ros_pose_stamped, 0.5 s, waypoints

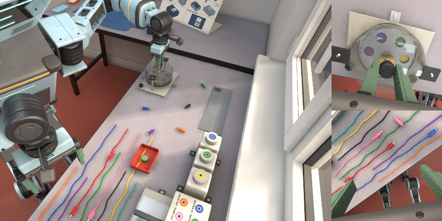R 499 9 199, 0 0 -100, 0 -100 0, 110. L 210 600 103, 0 0 -100, 45 -89 0, 25. Base. Camera 858 3 732, -48 49 -73, 67 74 6
right_pose: {position: {x: 0.4985, y: 0.0090, z: 0.1989}, orientation: {x: 1.000, y: -0.001, z: 0.000, w: 0.000}}
right_gripper: {position: 0.1100}
left_pose: {position: {x: 0.2103, y: 0.6001, z: 0.1031}, orientation: {x: 0.973, y: 0.230, z: 0.001, w: 0.000}}
left_gripper: {position: 0.0247}
base: {forward: 0.0000, left: 0.0000, turn_left: 0.000}

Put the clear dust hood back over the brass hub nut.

right_pose: {position: {x: 0.4985, y: 0.0088, z: 0.1989}, orientation: {x: 1.000, y: -0.001, z: 0.000, w: 0.000}}
left_pose: {position: {x: 0.2106, y: 0.5997, z: 0.0902}, orientation: {x: 0.973, y: 0.230, z: 0.001, w: 0.000}}
left_gripper: {position: 0.0001}
base: {forward: -0.0001, left: 0.0001, turn_left: 0.000}
